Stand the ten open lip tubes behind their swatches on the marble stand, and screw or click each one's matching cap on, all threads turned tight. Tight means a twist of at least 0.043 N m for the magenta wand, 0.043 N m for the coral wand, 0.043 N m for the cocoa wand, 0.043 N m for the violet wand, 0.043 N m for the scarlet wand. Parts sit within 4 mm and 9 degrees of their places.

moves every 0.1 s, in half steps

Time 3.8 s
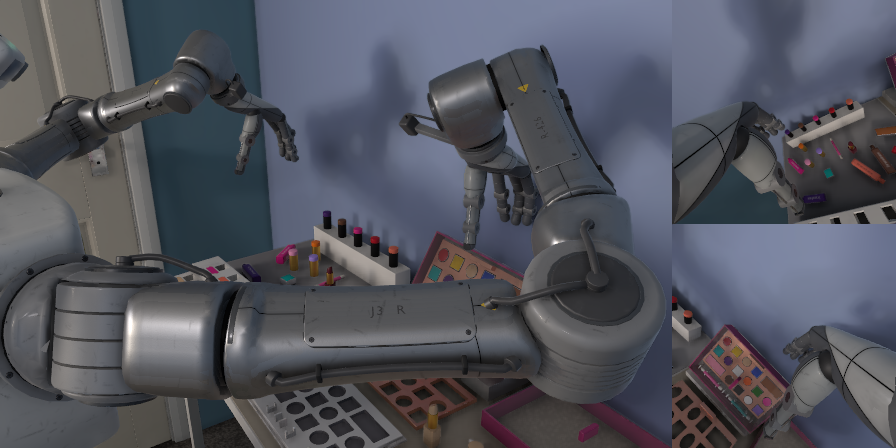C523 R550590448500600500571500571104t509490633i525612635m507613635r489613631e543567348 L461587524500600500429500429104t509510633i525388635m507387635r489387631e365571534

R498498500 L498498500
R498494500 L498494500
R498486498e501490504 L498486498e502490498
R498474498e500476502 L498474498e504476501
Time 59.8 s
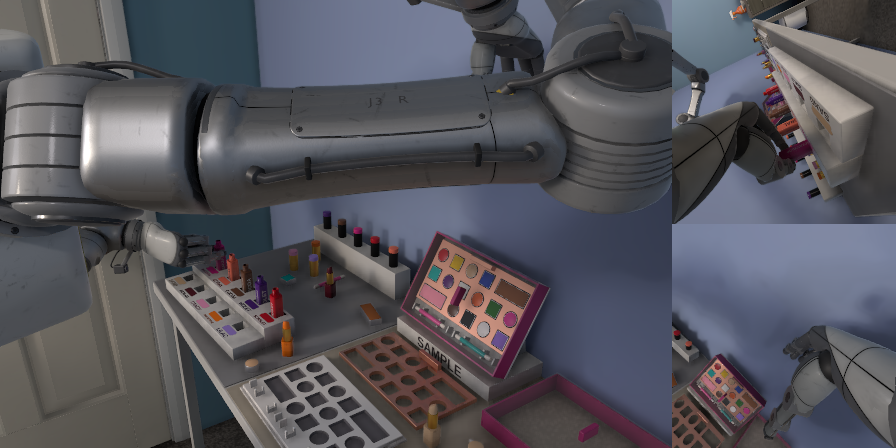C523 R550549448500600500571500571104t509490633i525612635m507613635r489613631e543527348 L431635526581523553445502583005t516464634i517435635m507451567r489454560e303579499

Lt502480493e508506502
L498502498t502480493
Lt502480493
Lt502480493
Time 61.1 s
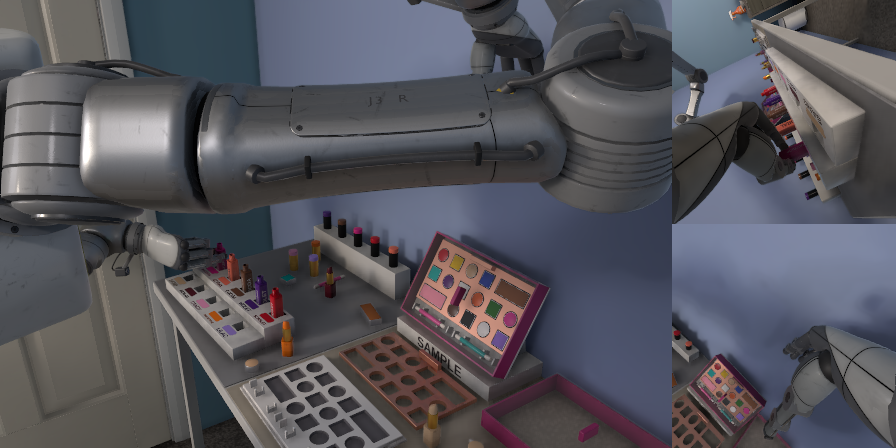C523 R550549448500600500571500571104t509490633i525612635m507613635r489613631e543526348 L431636526581523553445502583005t516464634i517435635m507451567r489454560e304580499

Ri497500500m499484499r500491501 Lt501480493
Ri494500500m498457486r499460495 Lt501480493
Ri493500499m499441461r500434467 Lt501480493
Ri494500499m501453449r500443446 Lt501480493
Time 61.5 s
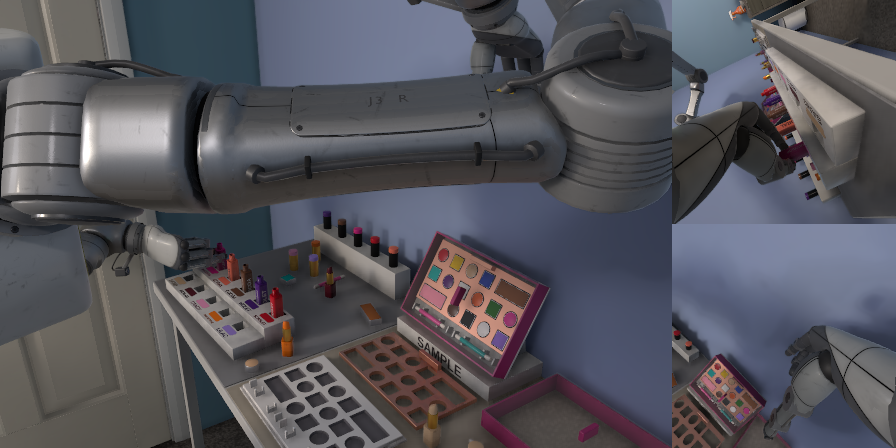C523 R550549448500600500571500571079t509490633i519612635m505559610r487558615e543526348 L431636526581523553445502583005t516464634i517435635m507451567r489454560e304580499

Rm502477460r502471450 Lt501480493
Rm501494481r501494473 Lt501480493
Rm501499494r501499492 Lt501480493
Rm500500498r500500495 Lt501480493
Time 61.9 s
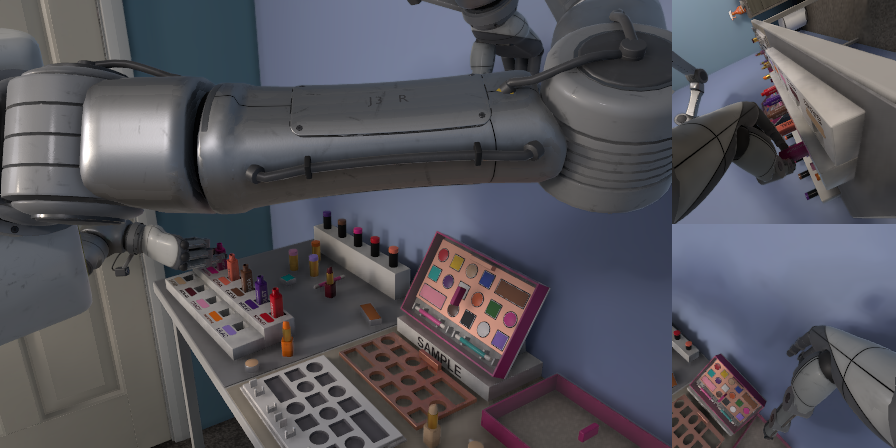C523 R550549448500600500571500571073t509490633i516612634m507547581r489543575e543526348 L431636526581523553445502583005t516464634i517435635m507451567r489454560e304580499

Lt501480493
Lt501480493
Lt501480493
Lt501480493i504521491
Lt501480493
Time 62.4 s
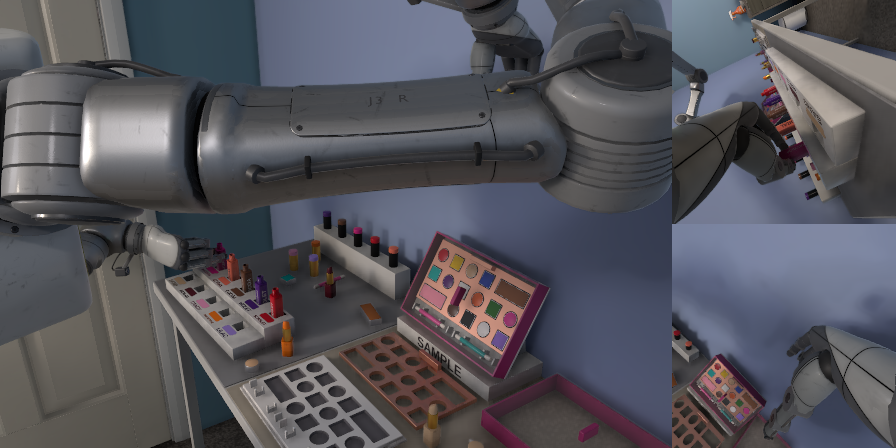C523 R550549448500600500571500571074t509490633i516612634m507547580r489543572e543526348 L431636526581523553445502583005t516464634i517435635m507451567r489454560e304580499

R500498492500502500500t501505501i500492502 Lt500488497i502513496
R500498478500508500500t501508501i500488502 L500504500500498500500t500498500i500502500
R501500453500516500500t502511500i500486501 L500506498500496500500t500500499i499499500
R506502422500530500500t502510500i500488500 Lt500500499
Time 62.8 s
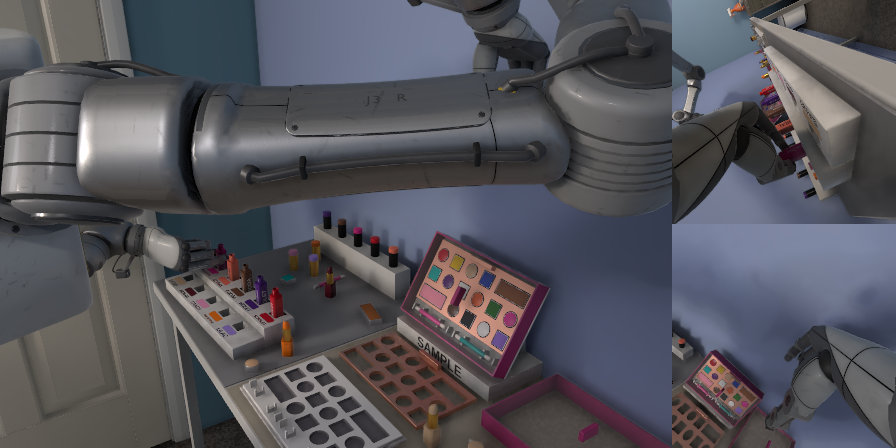C523 R550549443500600500575500566060t510498634i516600636m507547580r489543572e543525344 L431637527580523555443502582007t516465634i517433636m507451567r489454560e304582498

R507506395500540500500t502510500i500490500 Lt500500499i500499500
R508512379500546500500t502510500i500490500 Lt500501500
R509520373500548500500t502510500i500490500 L498498500t500504500i500496500
R511532376498548502500t502511500i500489500 Lt499506500i499495499m500500502r500502504
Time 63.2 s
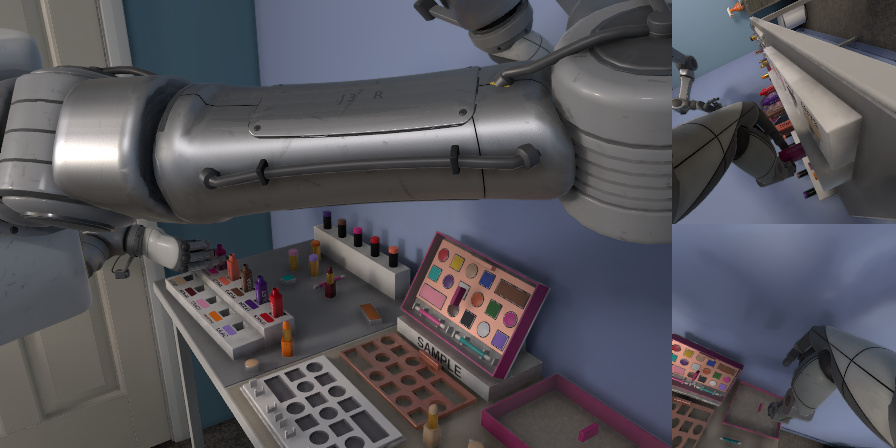C523 R553553416501600501594499534039t512512634i516586636m507547580r489543572e537521323 L431637526580524555443502582011t516468634i517431636m507451567r489454560e304582497

R510544380498546502500t502510500i500489500 Lt499504501m500502508r500503507
R509558387498544500500t502510500i500489500 Li500498500m500501506r500503507
R507572395498542500500t501508500i500495500 L498492498m500501508r500501506
R507588407498536502500t501507500i500496500 L498472498502502500500m500500505r500500505
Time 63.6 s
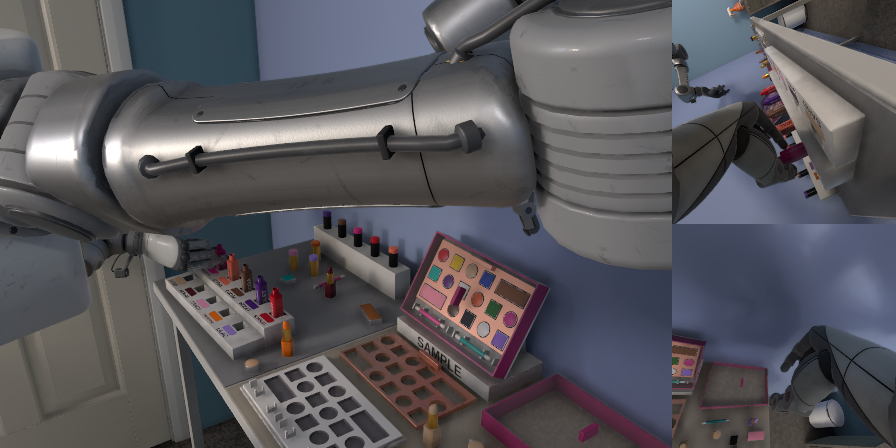C523 R555567392500600501600500502022t514523634i516576636m507547580r489543572e528515305 L431636526580524555443502582015t515471635i516427635m507453576r489457568e303581498

R504600421500530502500t499500500i500494499r500500499 L498446502500502502500i500501500m499500506
R503608435500524500500t501516496i503479494m500500498r500501497 L493418507495496505500m499500502
R503614447498520500500t500500501i500499500m500500501r500501500 L480406520486488518500m500500502
R502618458498516500500t500500501i499504501m500500501r500500501 L459418541472474535500m500500501
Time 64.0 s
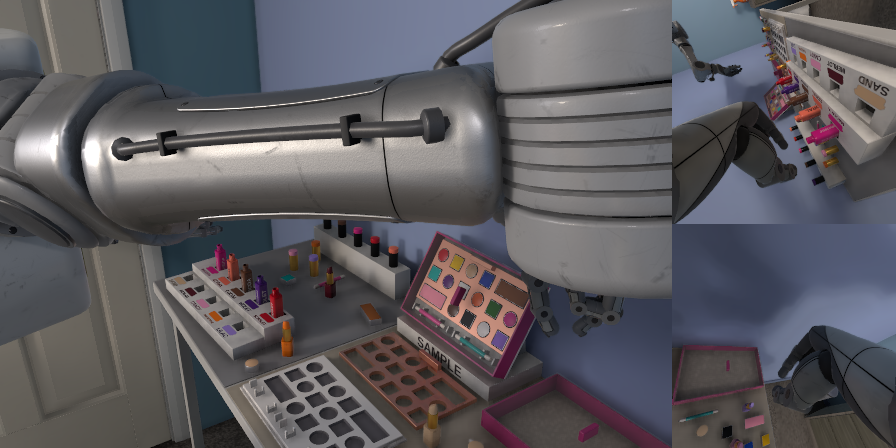C523 R556589380500600500599500486006t516532633i518562633m507547579r489544570e524516299 L429621529576532556440502580015t515471635i517427635m507453579r489457571e298571500

R502622470500512500500t499496502i498512503m500500501 L443440558457464549500
R500624478500508500500 L436460565449460551500e499366545
R499622485500506498500t500501500 L440474565446460546500e524356552
R498616491500504498500 L445484560449462539500e536364546
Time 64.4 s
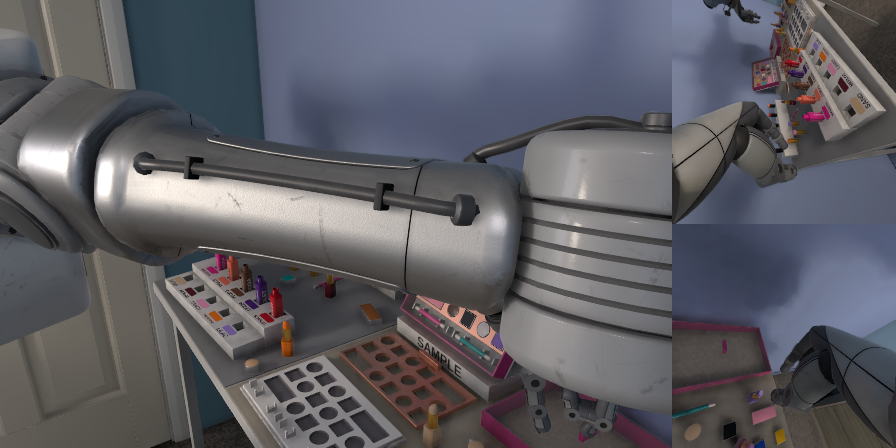C523 R556616375500600500598500479016t515528635i516573636m507547580r489543572e527529300 L415614542541574553420502560015t515471635i517427635m507453580r489457571e298543508

R499596496 L447488559455466532500e540396535
R499566496 L448490557454466527500e530444522
R498538498 L448492555448466524500
R496518499 L445496558443466521500
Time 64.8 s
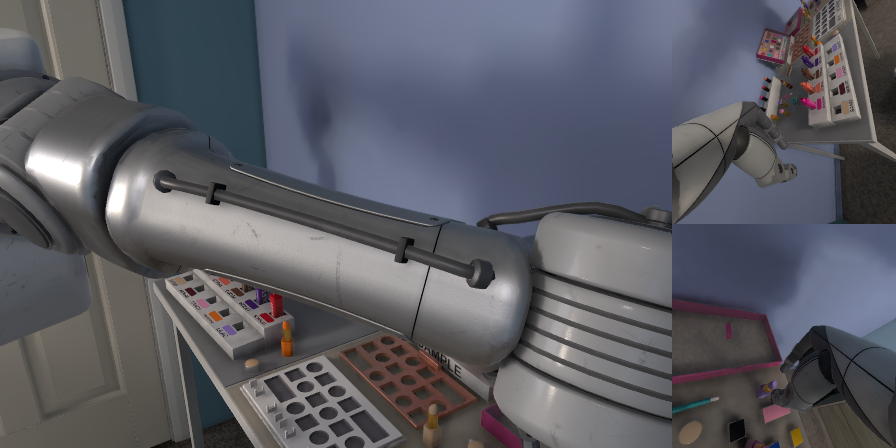C523 R556633374500600500598500479016t515528635i516573636m507547580r489543572e528540302 L401613555509597524406501533015t515471635i517427635m507453580r489457571e304528513

R498506502 L452498554447470518500
L466500538461478510500
L480504520478486506500
L490506508491494504500
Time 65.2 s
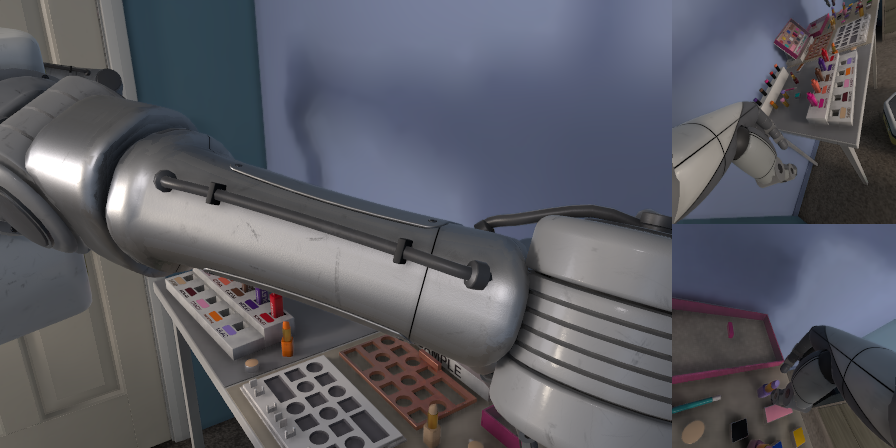C523 R556633374500600500598500479016t515528635i516573636m507547580r489543572e528541302 L394614562501600500402501519015t515471635i517427635m507453580r489457571e308532516

L496504501
hold
hold
L500500498
hold
R498498498
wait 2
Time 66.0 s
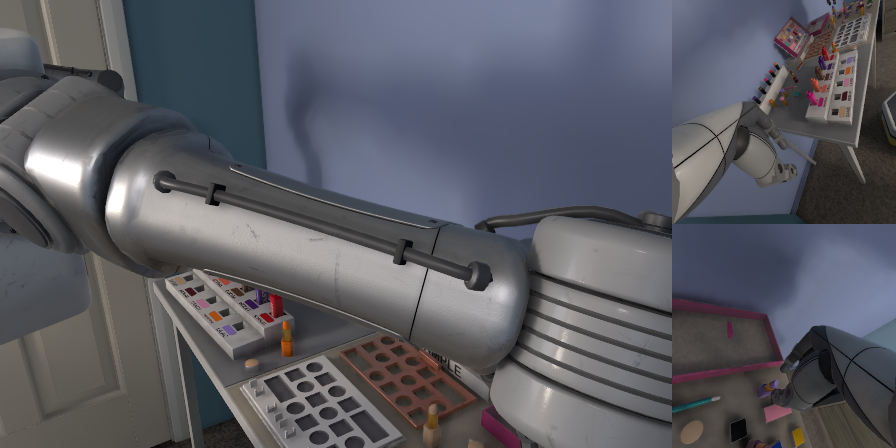C523 R556633374500600500598500479016t515528635i516573636m507547580r489543572e528541302 L394614562500600500402500519015t515471635i517427635m507453580r489457571e308533517

R498518498500506500500t501502500i500499500
R498536498500510500500t501506500i500495500
R498540498
R498532498500502500500t501505500i500494500
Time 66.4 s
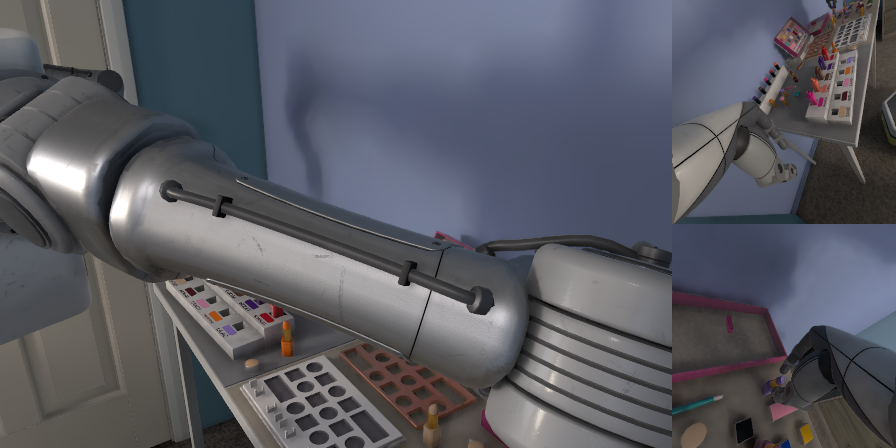C523 R556639374500600500597500474010t515532635i517570636m507547580r489543572e528546304 L394614562500600500402500519015t515471635i517427635m507453580r489457571e308533517

R498518498t501505500i500494500
R498506498t501505500i501494500
Rt501505500i501494500
Rt500503500i500498500
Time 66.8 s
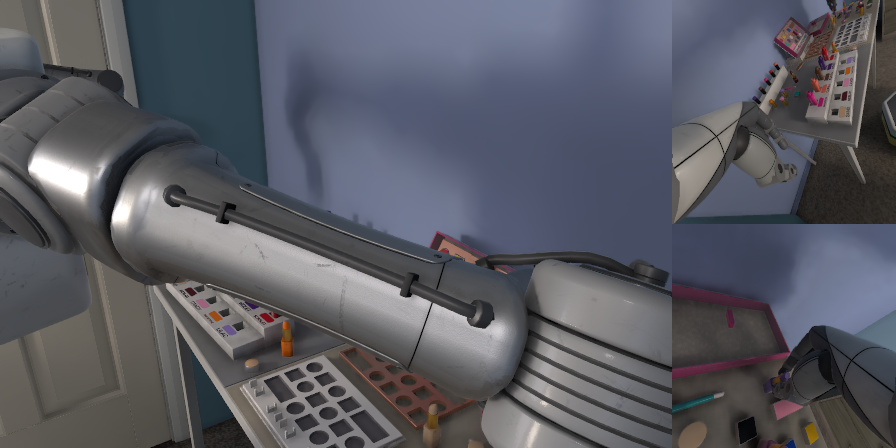C523 R556642374500600500597500474003t516537635i517565636m507547580r489543572e528548304 L394614562500600500402500519015t515471635i517427635m507453580r489457571e308533517

Rt501506498i501493498m500500499r500500499
R500496500t501512496i502487495m500500497r500500497
R500484500t502517494i503482493m500500496
R496464501t502517494r500500497
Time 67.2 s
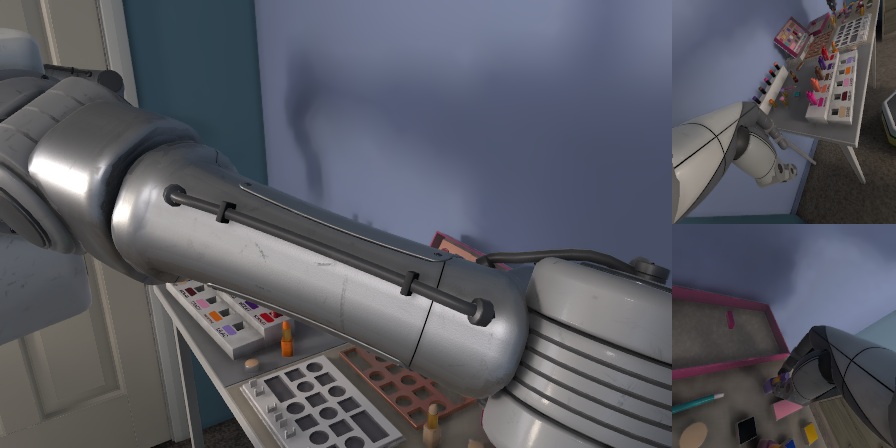C523 R556641374500600500597500474001t516538634i517562635m507547578r489543569e528547304 L394614562500600500402500519015t515471635i517427635m507453580r489457571e308533517

R481438514500492500500t502518494i503483494m500500497r500500497
R463420533500482500500t502518494m500500497r500500497
R439426557500472500500t502518494m500500497r500500497
R419444575500462500500t502518494m500500497r500501497
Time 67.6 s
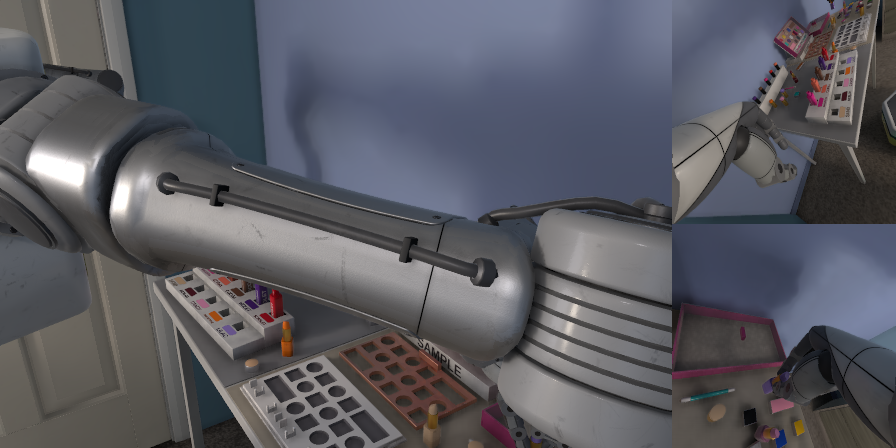C523 R551627379500600500599500483001t516538634i518563636m507547574r489543566e529540305 L394614562500600500402500519015t515471635i517427635m507453580r489457571e308533517

R409462586500456500500t502517494m500500497r500501497
R406474589500454502500t502517494m500500497r500501497
R404482591500454502500t502517494m500500497r500501497
R404486591500454500500t502517494m500500497
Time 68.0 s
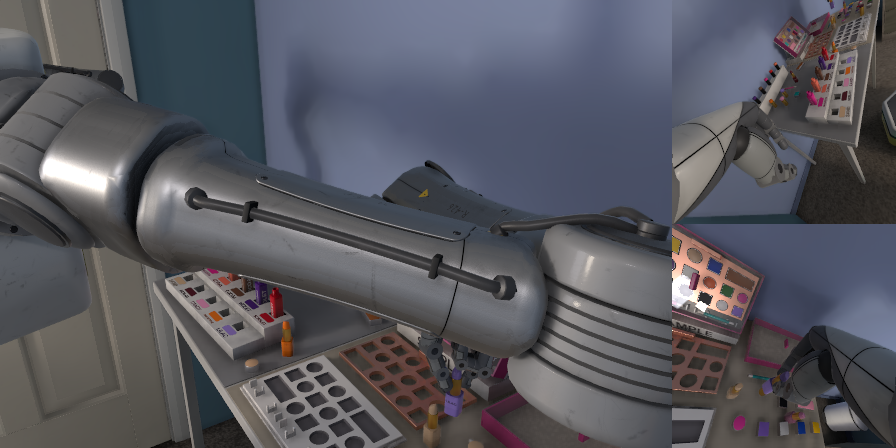C523 R528619401500600500598500520001t517538634i518563636m507547570r489545562e534548316 L394614562500600500402500519015t515471635i517427635m507453580r489457571e308533517

R402490590500454500500
R402494588502454502500t502517494m500501498r500502499
R404498589502454502500
R404498589502454502500
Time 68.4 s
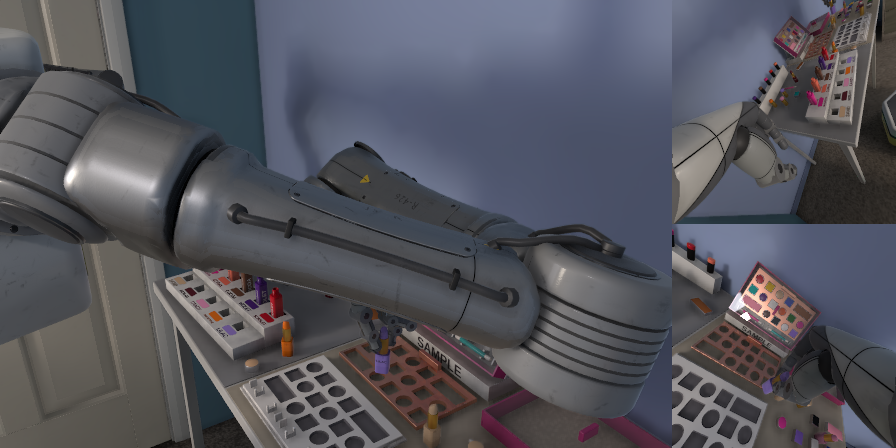C523 R507618421500600500585500552001t517538634i518563636m507548568r489547560e538560338 L394614562500600500402500519015t515471635i517427635m507453580r489457571e308533517

R404500589500454500500
R404502589500454500500
R404504591502454502500
R404506589502454502500
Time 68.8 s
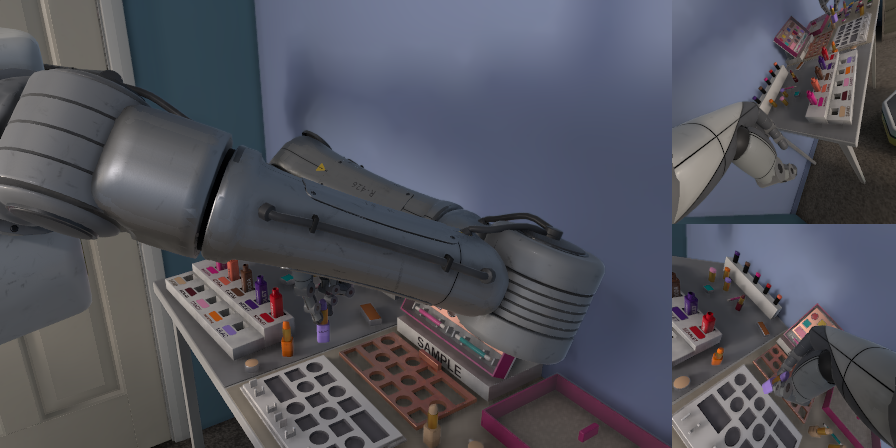C523 R486619442501600499562500578001t517538634i518563636m507548568r489547560e536568364 L394615562500600500402500519015t515471635i517427635m507453580r489457571e308533517

R407508587502456502500e471524600
R407512587502456502500e466522595
R407518587502454502500e463518590
R409522586502456502500e460514588
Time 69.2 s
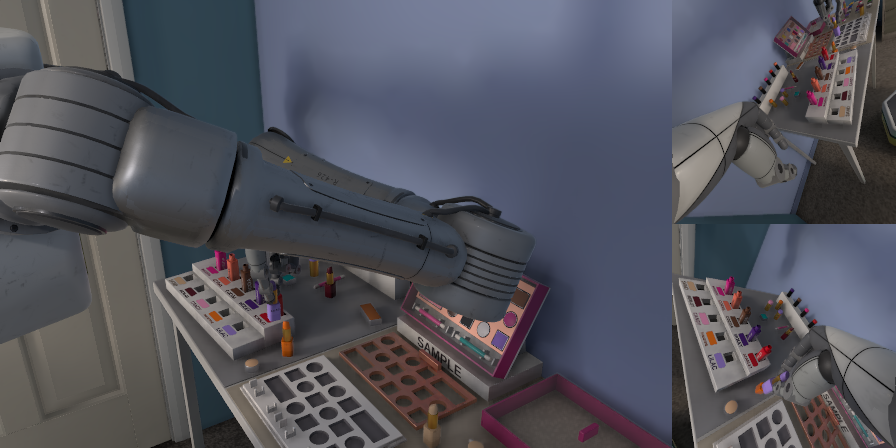C523 R465622462501600499532501595001t517538634i518563636m507548568r489547560e529572387 L394614562500600500402500519015t515471635i517427635m507453580r489457571e308533517

R417530579504460503500e458514575
R429540567504466503500e460516557
R457540542502478502500e471518531
R480534518502490502500
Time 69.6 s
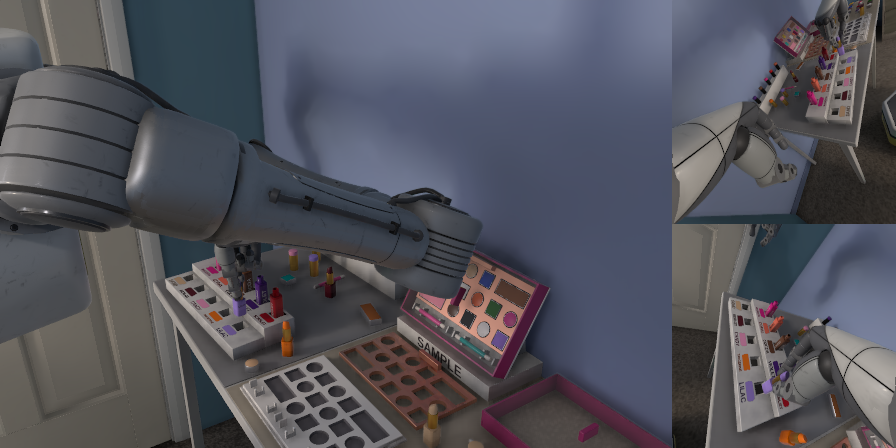C523 R450630476501600499507501600001t517538634i518563636m507548568r489547560e520575400 L394615562500600500402500519015t515471635i517427635m507453580r489457571e308533517

R495522503
R502510498
R503502496502500500500
hold
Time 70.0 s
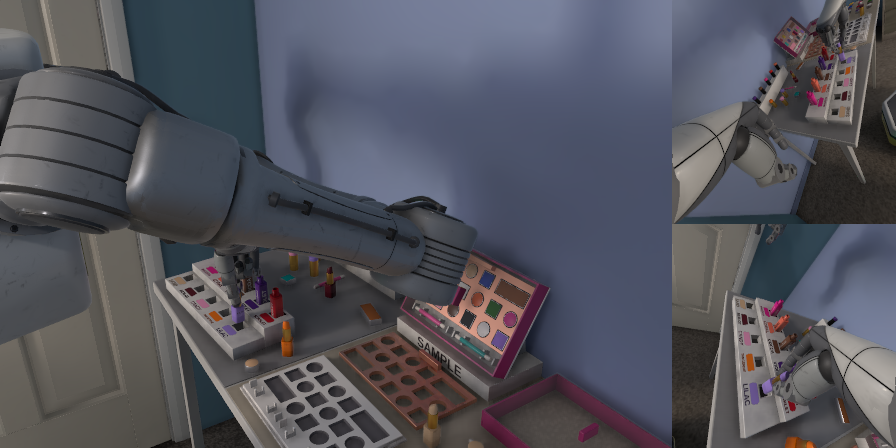C523 R450633477500600500505500600001t517538634i518563636m507548568r489547560e519577400 L394614562500600500402500519015t515471635i517427635m507453580r489457571e308533517

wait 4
R501498496
Rt505517494
R501498496
Rt505517494
Rt505517494
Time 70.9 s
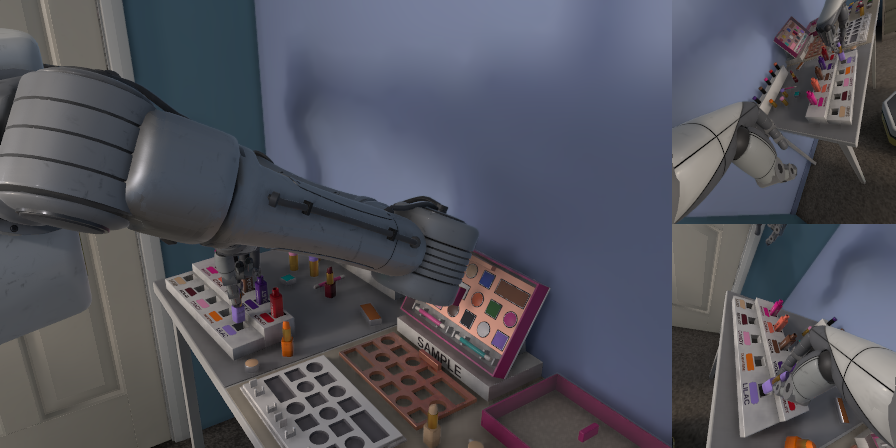C523 R450633477500600500506500600001t517538634i518563636m507548568r489547560e520577400 L394614562500600500402500519015t515471635i517427635m507453580r489457571e308533517

Rt505517494
R501502496502504500500t505517494
R503508496504512501500t505517494
R503514496504516501500t505517494
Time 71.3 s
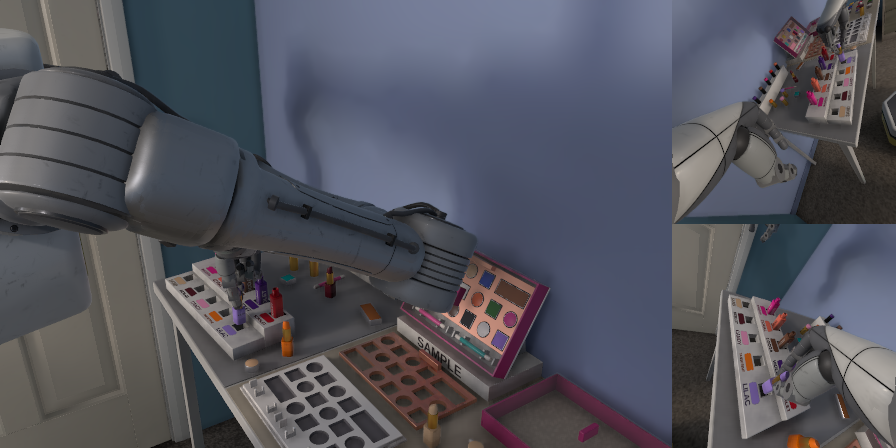C523 R450634477500600502511498599001t517539634i518563636m507548568r489547560e519579399 L394614562500600500402500519015t515471635i517427635m507453580r489457571e308533517

R501516496t505517494
R500516498500504498500t505517494
R500518498t506517494
R500514498t506517494
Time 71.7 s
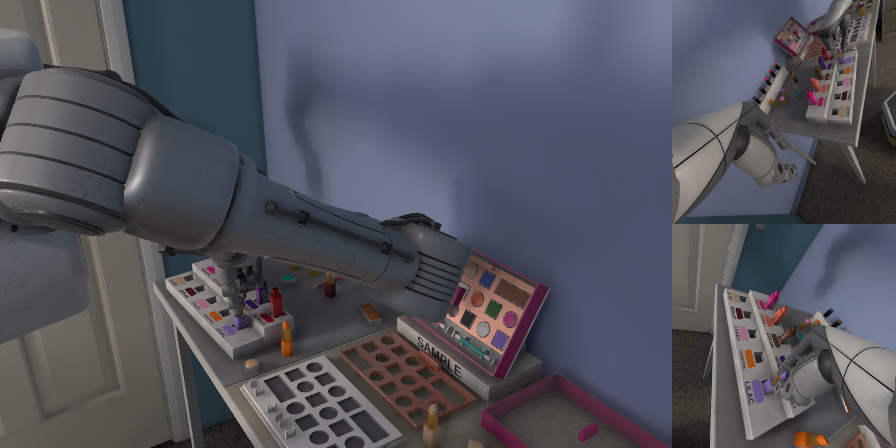C523 R450638477501600502515498599001t517539634i518563636m507548568r489547560e517581398 L394614562500600500402500519015t515471635i517427635m507453580r489457571e308533517

Rt506517494
R498498498502500500500t506517494
Rt506517494
Rt506517494
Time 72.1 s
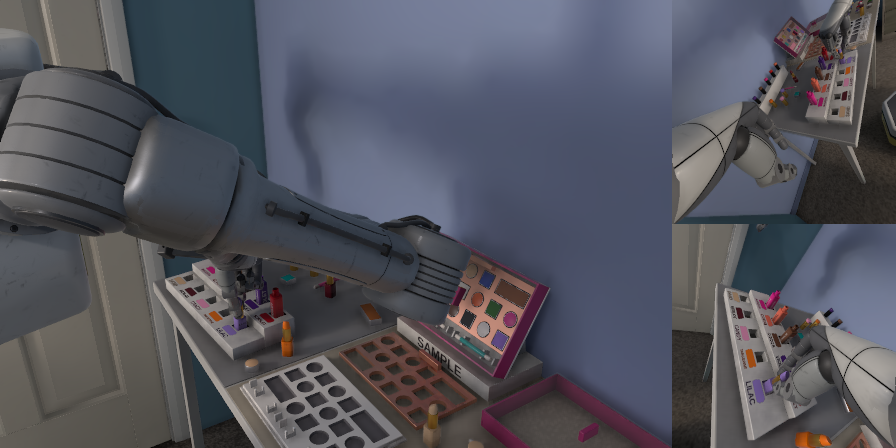C523 R450639477500600502515498599001t517539634i518563636m507548568r489547560e517582398 L394614562500600500402500519015t515471635i517427635m507453580r489457571e308533517

R501500496t503509498i500491497
R501504496500498500500t500499500i500499500
R500504498i500501500
R500500498500498500500
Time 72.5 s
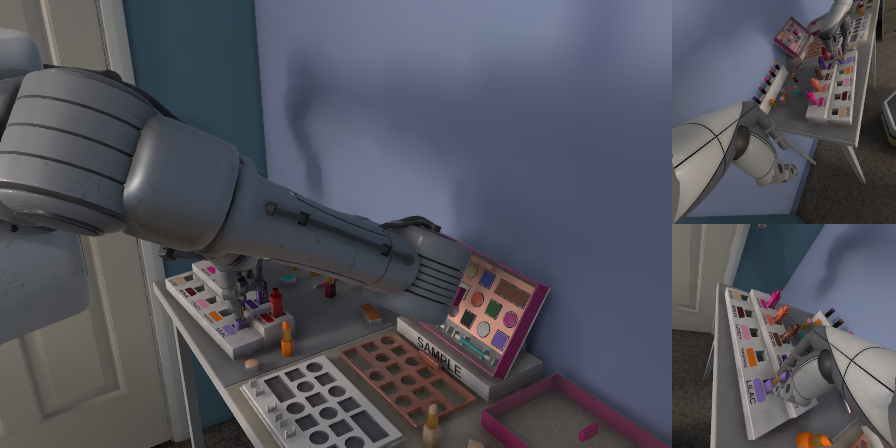C523 R450639477500600502514498599004t516536635i518564636m507548568r489547560e517582398 L394614562500600500402500519015t515471635i517427635m507453580r489457571e308533517

R500500498t500500499i500501500
Ri500501500
Rt499496500i500505500m500500501
Rt499491500i499509499m500500502r500498505
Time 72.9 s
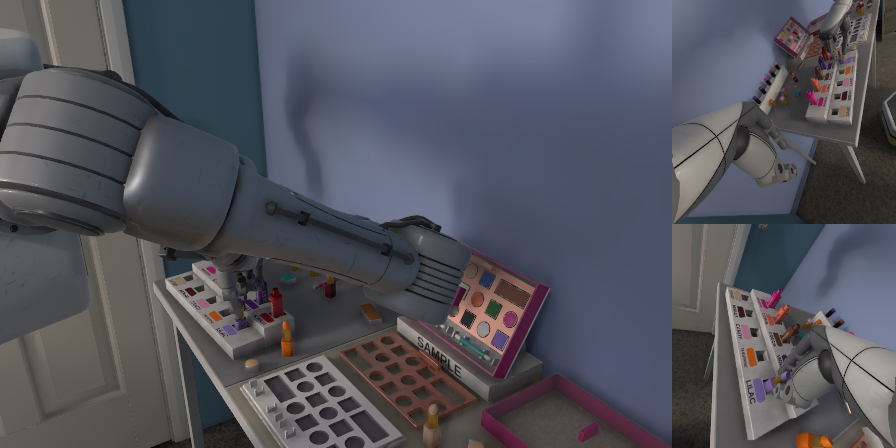C523 R450640477500600502513498599007t516535634i518567636m507548568r489547560e517582398 L394614562500600500402500519015t515471635i517427635m507453580r489457571e308533517

Rt499490500m500499508r500499505
Rt499494500m500500506r500499506
R501488496t500498500i499501500m500500507r500499506
R501470496500502500500i499500500m500500506
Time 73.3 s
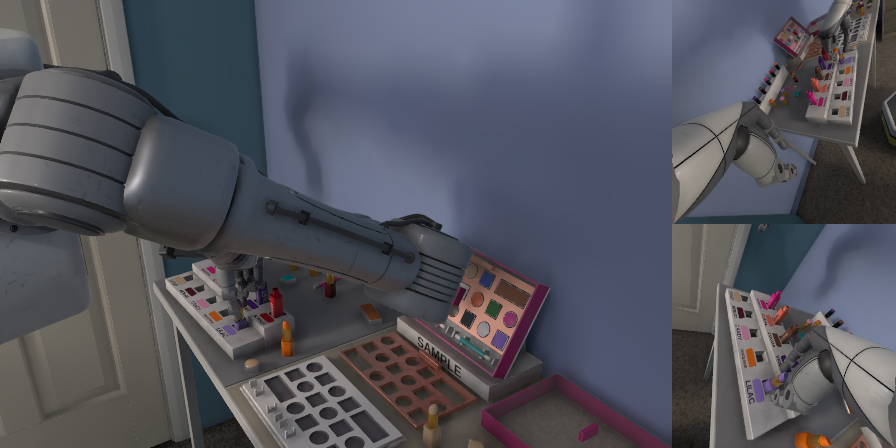C523 R450638477500600502513498599018t515527634i517574635m507548576r489545568e518582398 L394614562500600500402500519015t515471635i517427635m507453580r489457571e308533517

R509454486500504500500t500501500m500499504r500498504e511484498
R525444466500506500500m500499503
R547450440500506500500
R566470415500508500500
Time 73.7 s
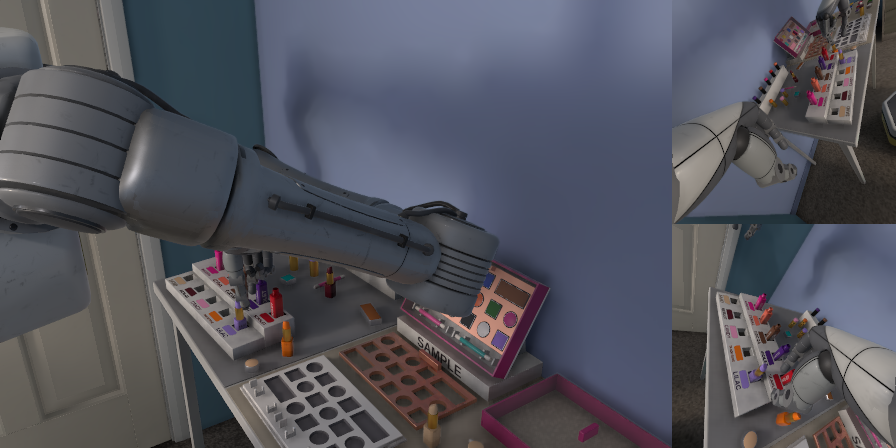C523 R458628468500600503518497598016t515528634i516574635m507547580r489543571e524576393 L394615562500600500402500519015t515471635i517427635m507453580r489457571e308533517

R580486400498510500500e556476393
R582492396498512500500e551476380
R582496396498512500500
R582498396498510500500
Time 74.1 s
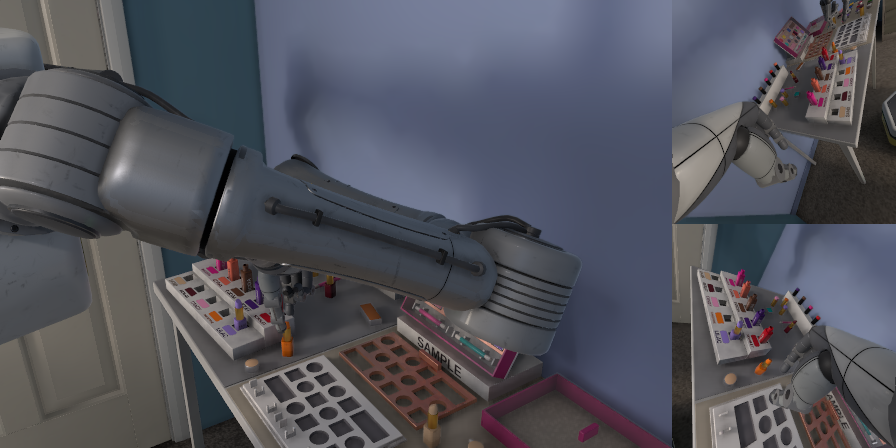C523 R475626446501600502526498597016t515528634i516574635m507547580r489543571e535570367 L394614562500600500402500519015t515471635i517427635m507453580r489457571e308533517

R582498398498510502500
R582500398498512502500
R582500396498512500500
R580500398498510500500
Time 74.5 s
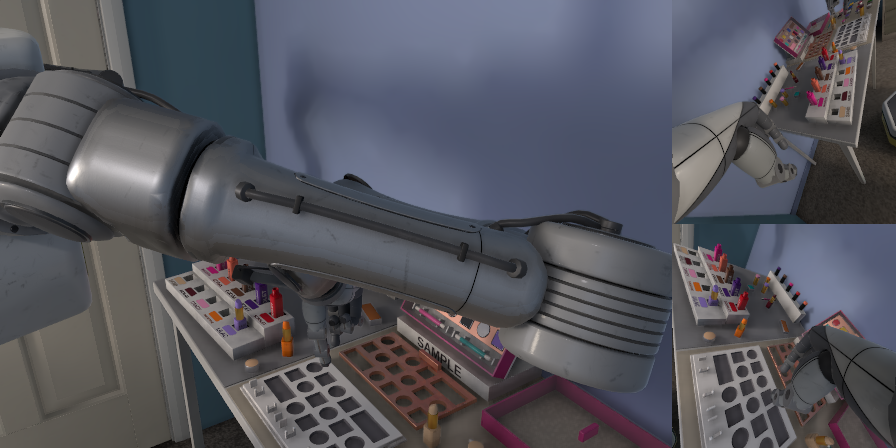C523 R493626424500600501534499594016t515528634i516574635m507547580r489543571e539556336 L394614562500600500402500519015t515471635i517427635m507453580r489457571e308533517

R580502398498510500500
R580502398500510500500
R582502398500512500500
R582504398498512500500
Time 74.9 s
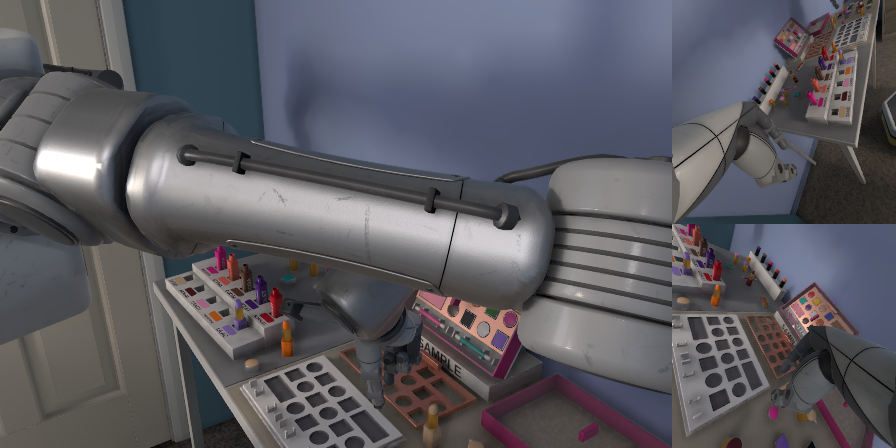C523 R511627402500600501541499591016t515528634i516574635m507547580r489543571e532537310 L394614562500600500402500519015t515471635i517427635m507453580r489457571e308533517

R582506398498510500500
R582508400500510500500
R577510403500510500500
R571514410498510502500
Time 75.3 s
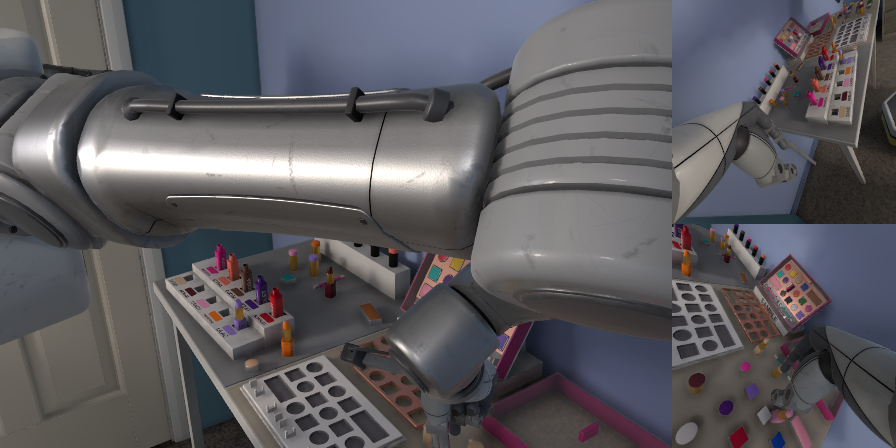C523 R526628383500600501547499588016t515528634i516574635m507547580r489543571e522520296 L394614562500600500402500519015t515471635i517427635m507453580r489457571e308533517

R557516428498508500500
R536518454500506500500
R517516477
R504510491
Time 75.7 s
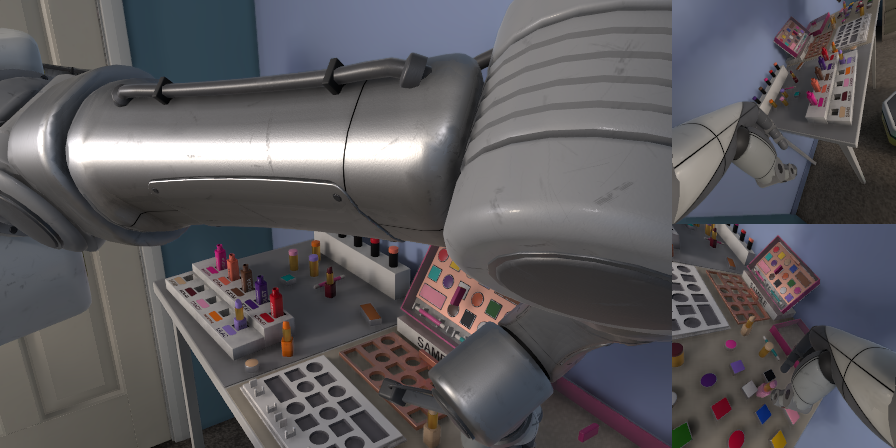C523 R536633372500600500551500586016t515528634i516574635m507547580r489543571e520516293 L394614562500600500402500519015t515471635i517427635m507453580r489457571e308534517

R498504498
hold
R498500500
hold
hold
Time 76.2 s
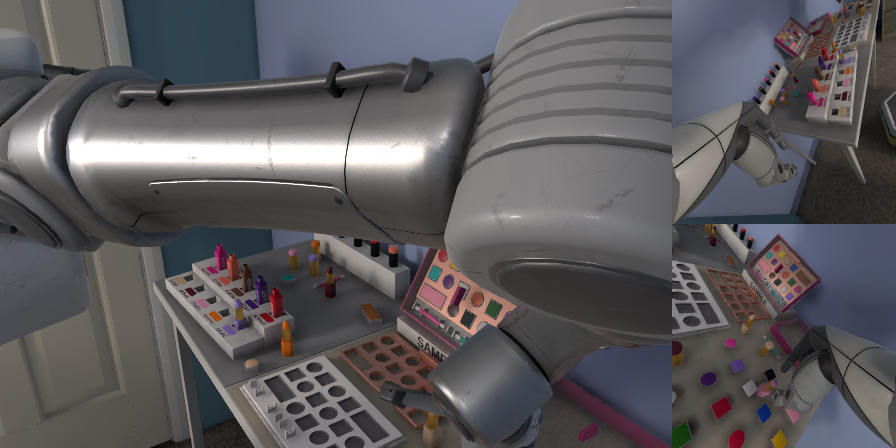C523 R536633372500600500551500586016t515528634i516574635m507547580r489543571e520517293 L394614562500600500402500519015t515471635i517427635m507453580r489457571e308533517

hold
hold
R496500499
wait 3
R498518500500498500500t501503500i500497500
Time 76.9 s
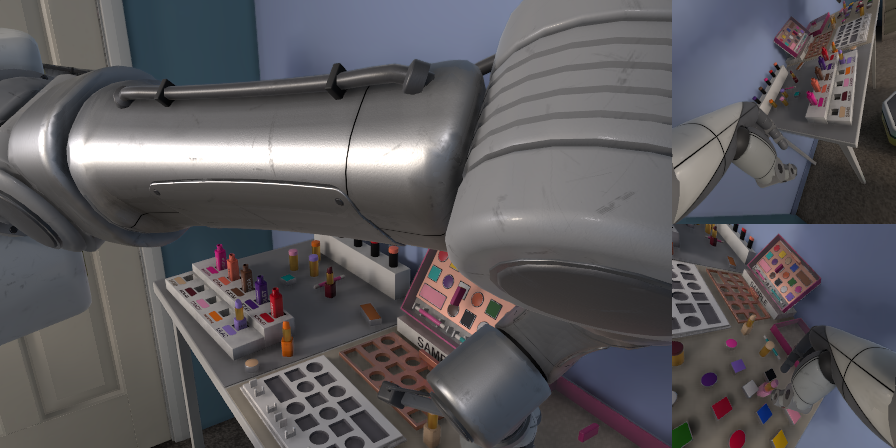C523 R535633372500600500551500586016t515528634i516574635m507547580r489543571e520517293 L394614562500600500402500519015t515471635i517427635m507453580r489457571e308533517

R498538502500496500500t501504500i500495500
R498542502
R500532500t500504500i500495500
R498518498i500495500
